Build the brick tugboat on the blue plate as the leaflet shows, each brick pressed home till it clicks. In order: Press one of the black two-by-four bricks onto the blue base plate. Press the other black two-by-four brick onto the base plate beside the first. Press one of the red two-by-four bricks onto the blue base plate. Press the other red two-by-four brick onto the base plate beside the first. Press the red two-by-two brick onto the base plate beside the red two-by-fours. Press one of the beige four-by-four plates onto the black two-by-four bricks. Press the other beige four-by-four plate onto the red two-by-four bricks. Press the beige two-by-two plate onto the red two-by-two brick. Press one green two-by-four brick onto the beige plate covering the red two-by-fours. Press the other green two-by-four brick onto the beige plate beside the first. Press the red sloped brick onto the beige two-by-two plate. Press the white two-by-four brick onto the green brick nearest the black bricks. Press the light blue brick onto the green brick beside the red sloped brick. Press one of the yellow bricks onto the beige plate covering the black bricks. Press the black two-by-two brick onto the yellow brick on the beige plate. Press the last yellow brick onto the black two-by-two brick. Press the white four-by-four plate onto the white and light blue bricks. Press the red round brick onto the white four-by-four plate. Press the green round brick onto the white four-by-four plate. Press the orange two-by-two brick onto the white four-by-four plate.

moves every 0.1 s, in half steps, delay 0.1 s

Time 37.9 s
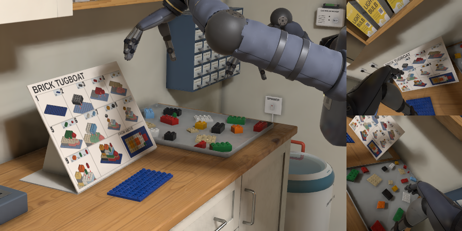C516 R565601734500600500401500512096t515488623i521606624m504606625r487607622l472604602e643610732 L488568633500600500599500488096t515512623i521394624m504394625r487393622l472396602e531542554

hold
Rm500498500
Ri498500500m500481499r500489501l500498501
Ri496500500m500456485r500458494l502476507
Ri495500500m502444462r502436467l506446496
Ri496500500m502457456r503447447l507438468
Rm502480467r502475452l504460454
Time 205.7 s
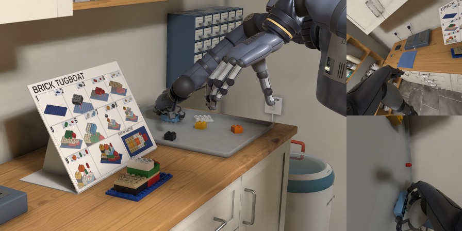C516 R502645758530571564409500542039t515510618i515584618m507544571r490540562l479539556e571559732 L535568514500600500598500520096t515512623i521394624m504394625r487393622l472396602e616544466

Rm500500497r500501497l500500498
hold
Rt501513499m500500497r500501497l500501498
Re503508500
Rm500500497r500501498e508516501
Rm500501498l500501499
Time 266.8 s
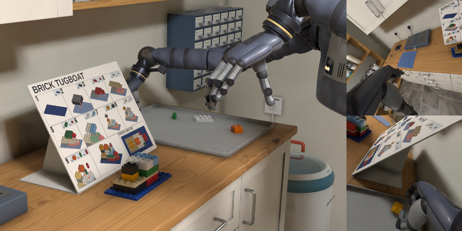C516 R463636718500600499425499434023t517521607i517573608m506544574r490540566l478539560e556583715 L535568514500600500598500520096t515512623i521394624m504394625r487393622l472396602e616544466

hold
hold
R501500502
hold
R499506498t501505500i501495500
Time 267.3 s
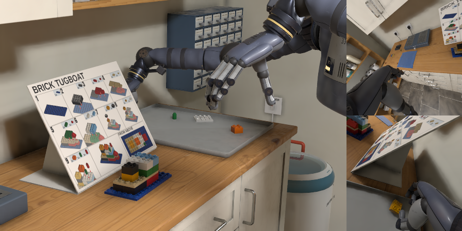C516 R463637719500600500426500433023t517521607i517574608m506544574r490540566l478539560e552581713 L535568514500600500598500520096t515512623i521394624m504394625r487393622l472396602e616544466

R500526500500502500500
R501544502i500495500
R503542500i500495500
R501528502i500495500
Rt500501499i501495500
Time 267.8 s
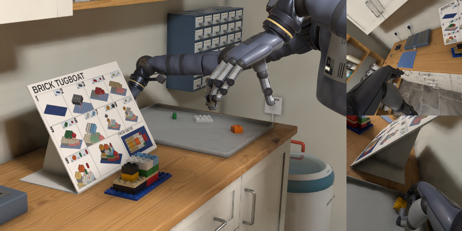C516 R463645719500600500425500434014t518526607i517566608m506543574r490540566l478539560e550584710 L535568514500600500598500520096t515512623i521394624m504394625r487393622l472396602e616544466

R500502500t500503499i501495500
Rt500504500i501495500
Rt500504500i500495500
R500500500t500501500i499500500
Rt500502498i500498498m500500499l501501499
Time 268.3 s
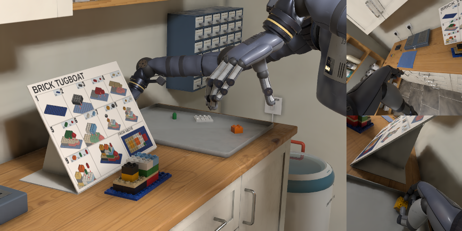C516 R463645719500600500425500434009t517529607i518561608m506543574r490540566l478539560e550584709 L535568514500600500598500520096t515512623i521394624m504394625r487393622l472396602e616544466

Rt500505497i501495497m500500497r500500497l501500497
Rt500507497i501493496
Rt500504498i501495498m500500497l501500497
Rt500501499i501496499m500500497r500500497l501500497
R500492500m500500497
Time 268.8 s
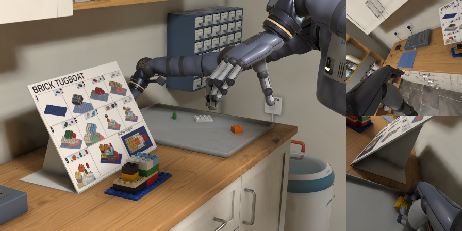C516 R463646719500600500425500434008t518530607i518562608m506544571r490540563l479539556e550584709 L535568514500600500598500520096t515512623i521394624m504394625r487393622l472396602e616544466

R503464498i501496498m500500497r500500497l500500498
R514442492m500500497
R539446475501500502500
R562462459m500501498r499501499l500501499
R576476444t500502498r499501499
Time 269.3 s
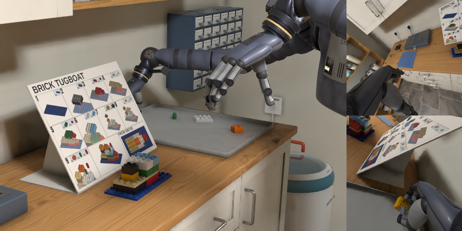C516 R468635716500600501425500434008t518530607i518561608m506544566r491540560l479539554e559584717 L535568514500600500598500520096t515512623i521394624m504394625r487393622l472396602e616544466

R579486435t500503498i501495498m500501498r500501498l500501499e586472560
R580490426497496500500i501494497r500501498l500501498
R580490422t500504498i501493497m500500498
R573490417499496498500t500505497i501492496r500501498
R568490413499494498500l500501499
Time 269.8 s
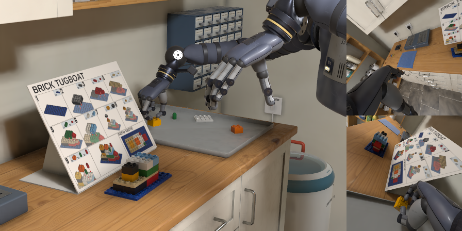C516 R490632697500600501426500433008t518530607i518562608m506545564r490541557l478541552e581576732 L535568514500600500598500520096t515512623i521394624m504394625r487393622l472396602e616544466

R562488410497494500500r500501499
R554488406497494500500t500507496i502490496r499501499
R545490400500492500500
R535488397500492500500
R521488395499492498500t500506497i502492496
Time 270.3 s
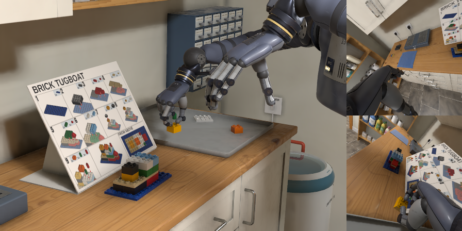C516 R505629671500600501431500428008t518530607i518562609m506545563r490543556l478542551e585569735 L535568514500600500598500520096t515512623i521394624m504394625r487393622l472396602e616544466

R510488393499490498500t500503498i501494497
R497488392498488501500t499503498r500500501l500500501
R486488393498488501500m500500501
R474488394500488500500l501499501
R466488396500488500500r500500501
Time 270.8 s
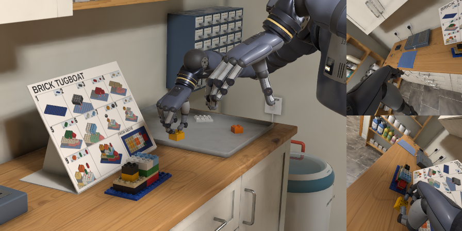C516 R505626642500600500438500422008t518530607i518562609m506545564r490542557l478542552e573590722 L535568514500600500598500520096t515512623i521394624m504394625r487393622l472396602e616544466

R459490399500486500500
R451492402500486500500m500500501l500500501
R445494407500488500500
R440496410498488501500t500504498i501493497
R435498414498488501500t500505497i501492496m500500499r500500499l500501499
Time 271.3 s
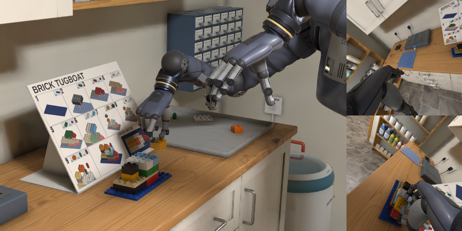C516 R491623615500600501448501415008t518530607i518562609m506545565r490542558l478541553e552599697 L535568514500600500598500520096t515512623i521394624m504394625r487393622l472396602e616544466

R433498418498488501500
R443504433498490501500t500506496i502491495m500500498r500501498
R456514451500494503500t500507496i502490495
R474514474500496503500l501500499
R490506492
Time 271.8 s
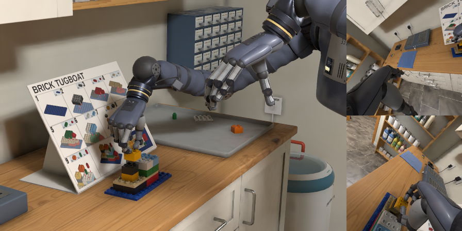C516 R476625596500600500457500410008t518530607i518561609m506545563r490543556l478542551e538596674 L535569513500600500598500520096t515512623i521394624m504394625r487393622l472396602e616544466

Rt500505497i502491495
Rt499503498i501494497
Rt499502498m500500501r500500501l500500501
Rr500499501l500499501
R500502500m500500502
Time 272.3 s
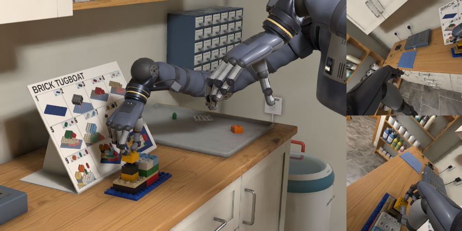C516 R476625596500600500457500410008t518530607i518561609m506545564r490543557l478542552e539596674 L535568514500600500598500520096t515512623i521394624m504394625r487393622l472396602e616544466

R500506500500498500500r500499501l501499501
R499512498500496500500
R500512497
R500510497
hold
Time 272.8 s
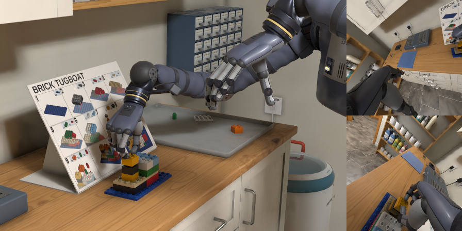C516 R476628596500600500458500409008t518530607i518561609m506545565r490542558l479541552e539597673 L535568514500600500598500520096t515512623i521394624m504394625r487393622l472396602e616544466

hold
R501510502
R501518502t500501500i501497499
R500526503t500499500i500501500
R500530503
R501532502
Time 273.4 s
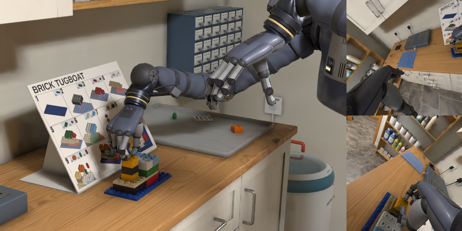C516 R476629596499600499458499409008t518530607i518562608m506545565r490542558l479541552e539597673 L535568514500600500598500520096t515512623i521394624m504394625r487393622l472396602e616544466

R502534503
Ri500500501m500499509r500498508l500498507
R501534502t500503500i500498500m500499508r500498507l500499506
Rt500505499i500495499m500499504r500500503l500500503
Rt500507499i501493499m500500497r500500497l501501498
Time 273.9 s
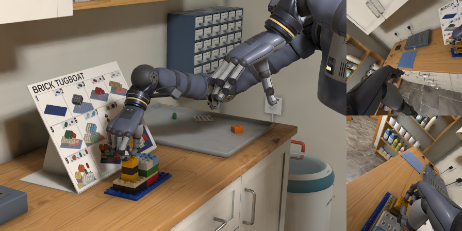C516 R476630596498600499458498409008t518530605i518563606m506543572r490540564l478539558e540598673 L536568514500600500598500520096t515512623i521394624m504394625r487393622l472396602e616544466

Ri501492498m500500497r500500497
Rm500500497r500500497l501501498
Rt501505499i501494499m500500498l500500499
R500526500t500502500i500498500m500500499r500501500l500500501
R500520500t500499500i500501500m500500502r500500501
R499514498t500497501i500502500m500500502
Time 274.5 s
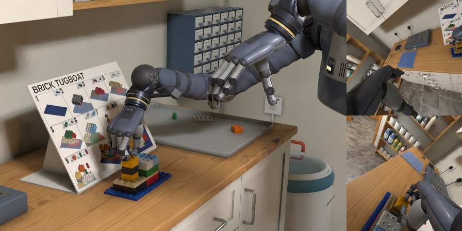C516 R476630596498600499458498409008t518531605i518563606m507543568r490541560l479540555e540598673 L536568514500600500598500520096t515512623i521394624m504394625r487393622l472396602e616544466

R499506498t500496500i500504500
R499492498
R500480500t499497501i499503501
R500480500m500500501r500500501l500500501
Ri499501501m500500503r500500502l500500502
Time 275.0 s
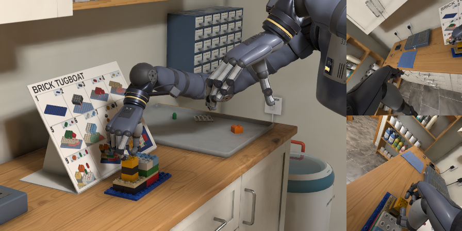C516 R476627596500600500458500409014t517527605i518567606m507543570r490541561l479540556e539596673 L535568514500600500598500520096t515512623i521394624m504394625r487393622l472396602e616544466

Rt500499501i500501501m500500504l500499502
Rr500500502l500499502
R502498503t500495501i500505501r500500502
R507482520500504500500t499491502i498512502r500500502
R515468543500508500500t499491502i498511502m500500501r500500502l501500501
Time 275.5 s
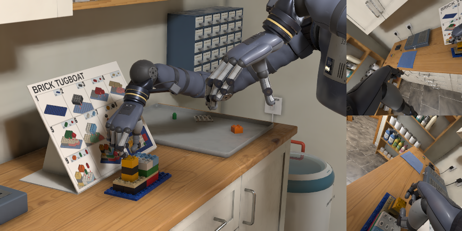C516 R476626597500600500458500409018t517524606i517570608m506543574r490540564l478539559e539596675 L535568514500600500598500520096t515512623i521394624m504394625r487393622l472396602e616544466

R523474572500512500500t499492502
R532490595500516500500
R535502605499518498500
R535508605499518498500
R534512604502518499500
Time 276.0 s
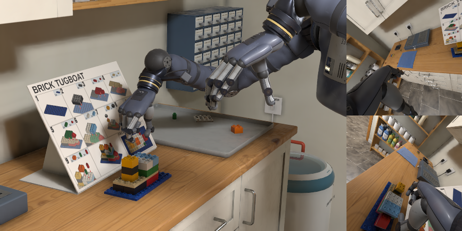C516 R483622619499600499446499416032t516514609i515580609m506543574r490540566l479539560e550597697 L535568514500600500598500520096t515512623i521394624m504394625r487393622l472396602e616544466

R534512601502518499500
R535510602500518500500
R534510604499518498500
R534510604500518497500
R534512604502518499500
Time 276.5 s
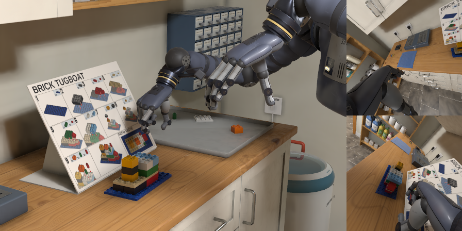C516 R492625645499600500433499426033t516514609i515580609m506543574r490540566l479539560e565593715 L535568514500600500598500520096t515512623i521394624m504394625r487393622l472396602e616544466

R535512605500518500500
R532510602500518500500
R529508587500514500500
R525508573502512499500e528376544
R523508567502512499500
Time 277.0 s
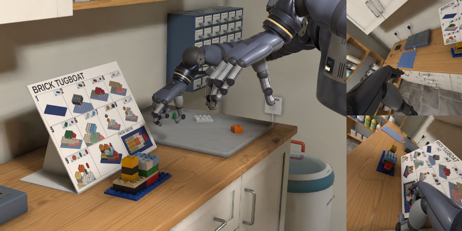C516 R501627672499600500422499437033t516514609i515580609m506543574r490540566l479539560e584574734 L535568514500600500598500520096t515512623i521394624m504394625r487393622l472396602e616544466

R522508566499512498500e479308505
R522506566499512498500e479344488
R521504575501514502500e497398485
R528506588501514502500
R532508602500516500500
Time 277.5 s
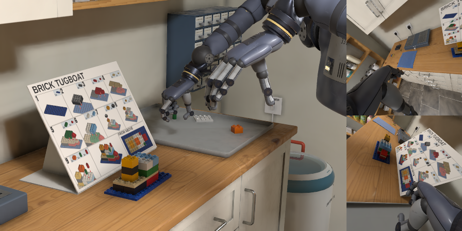C516 R508630692500600500415500448033t516514609i515580609m506543574r490540566l479539560e583530735 L535569513500600500598500520096t515512623i521394624m504394625r487393622l472396602e616544466

R535508605500518500500
R537512601500518497500
R536512600500518497500
R534512601502518499500
R536512604502518499500
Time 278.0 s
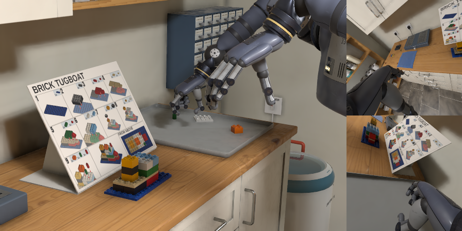C516 R516632718500600500408500462033t516514609i515580609m506543574r490540566l479539560e596531738 L535568514500600500598500520096t515512623i521394624m504394625r487393622l472396602e616544466

R538512606500518500500
R536510604500518500500
R534510604502518499500e539530504
R534512604502518499500e537536504
R532512597500516500500e531540503
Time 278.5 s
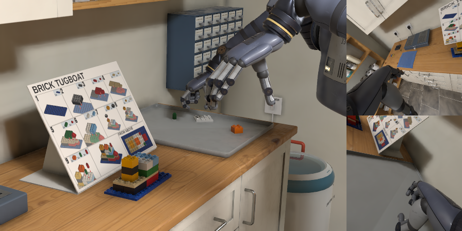C516 R526635749500600500402500480033t516514609i515580609m506543574r490540566l479539560e610540740 L535568514500600500598500520096t515512623i521394624m504394625r487393622l472396602e616544466

R526516579500514500500e521540502
R520522557502510499500e507534503
R511516529502506499500
R502506510
hold
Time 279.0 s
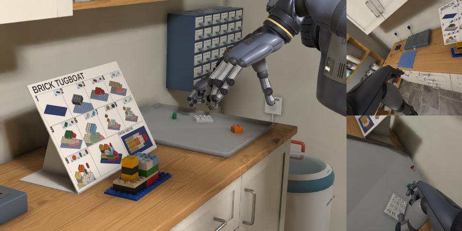C516 R532639764500600500401500489033t516514609i515580609m506543574r490540566l479539560e613546740 L535568514500600500598500520096t515512623i521394624m504394625r487393622l472396602e616544466

hold
R500520497
R500540497500498500500e494528502 Le500498500
R499542498e494534499
R499534498e490522500
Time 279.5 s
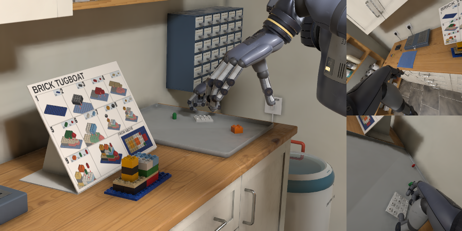C516 R532644764500600500401500489033t516514609i515580609m506543574r490540566l479539560e612549740 L535568514500600500598500520096t515512623i521394624m504394625r487393622l472396602e616544466

R502520499
hold
hold
R500500500
Rt501504498i501496498
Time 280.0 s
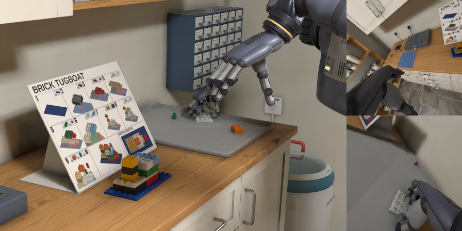C516 R532648764500600500401500488033t516514609i515580609m506543574r490540566l479539560e611552740 L535568514500600500598500520096t515512623i521394624m504394625r487393622l472396602e616544466

Rt501505498i501495498
hold
Rt499501500i500499500
Rt500505500i501495499m500500498r500500498l500500498
Rt500510498i501490497m500500497r500500497
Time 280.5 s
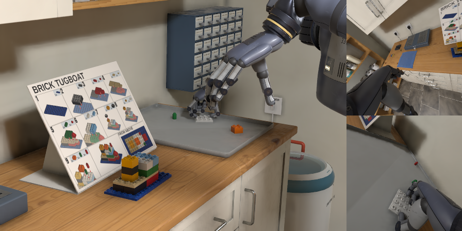C516 R532648764500600500401500488030t516516608i516578608m506543574r490540566l479539560e611552740 L535568514500600500598500520096t515512623i521394624m504394625r487393622l472396602e616544466

Rt501512498i502489497l501500497
Rm500500497r500500497l501500497
Rm500500497r500500497
Rm500500497l500500498
Rm500500497r500500497l500500498
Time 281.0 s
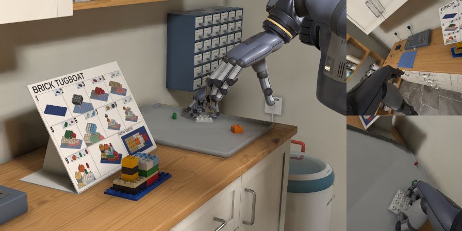C516 R532648764500600500401500488029t516517608i516578608m507543570r491540562l479539556e611552740 L535568514500600500598500520096t515512623i521394624m504394625r487393622l472396602e616544466

hold
Rm500500497r500500497l500501498
R499494498
R498468494501498502500m500500497r499501498l500501498
R496440483501492502500
R487440453500478500500
